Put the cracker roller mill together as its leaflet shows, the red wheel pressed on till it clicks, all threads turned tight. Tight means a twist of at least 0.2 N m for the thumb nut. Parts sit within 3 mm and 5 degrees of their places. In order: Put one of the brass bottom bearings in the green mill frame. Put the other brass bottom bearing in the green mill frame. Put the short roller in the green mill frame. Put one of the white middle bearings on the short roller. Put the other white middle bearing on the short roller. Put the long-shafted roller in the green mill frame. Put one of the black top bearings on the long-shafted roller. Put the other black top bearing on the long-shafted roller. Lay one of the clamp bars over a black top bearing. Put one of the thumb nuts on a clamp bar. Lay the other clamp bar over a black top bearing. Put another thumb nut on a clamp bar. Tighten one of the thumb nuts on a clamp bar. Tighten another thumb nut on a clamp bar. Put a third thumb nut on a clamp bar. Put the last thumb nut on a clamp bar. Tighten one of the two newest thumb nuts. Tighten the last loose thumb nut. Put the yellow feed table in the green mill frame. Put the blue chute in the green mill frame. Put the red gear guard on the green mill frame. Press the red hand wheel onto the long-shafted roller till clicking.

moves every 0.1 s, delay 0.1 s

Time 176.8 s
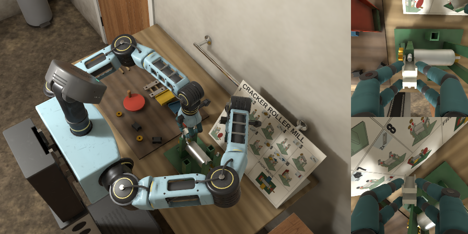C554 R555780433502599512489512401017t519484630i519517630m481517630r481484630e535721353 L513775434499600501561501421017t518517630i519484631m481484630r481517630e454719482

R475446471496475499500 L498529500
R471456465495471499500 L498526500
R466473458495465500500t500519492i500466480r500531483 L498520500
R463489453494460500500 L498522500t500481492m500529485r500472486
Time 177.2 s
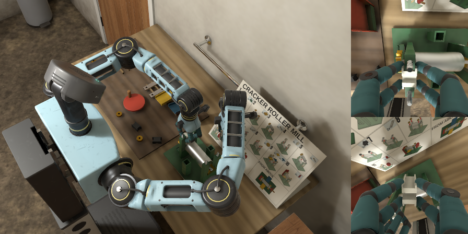C554 R546762422501600508520508402017t519484630i519517630m481517630r481484630e533715344 L513783434500600501561500421017t519517630i519484630m481484630r481517630e455722483

R468501457495463501500 L499518500t500479490i500532482m500531482r500469483
R475506467495471501500 Lt500478490i500533481m500532482r500468483
R485505481497483502500 Lt500478490i500535480m500533481r500468482
R494503493 Li500535479
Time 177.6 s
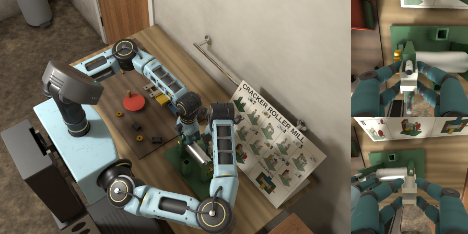C554 R535762407500600503558503419017t519484630i519517630m481517630r481484630e530718331 L512786433500600501561500421016t519516629i519483630m481487629r481512628e455724483

Li500535480m500529483r500472484
Li500534480r500472484
R501500502499500500500
hold
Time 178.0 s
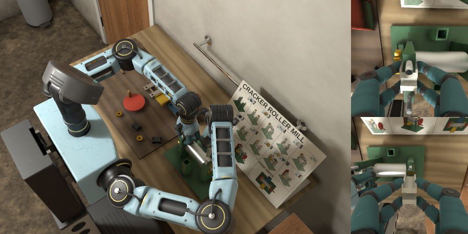C554 R534762406498600502561503421017t519484630i519517630m481517630r481484630e530719330 L512786433500600501561500420016t519516629i519483630m481487629r481513629e455724483

Lt499479491i500533481m500528484r500473485
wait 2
R501501501
R502501502
R503501502
hold
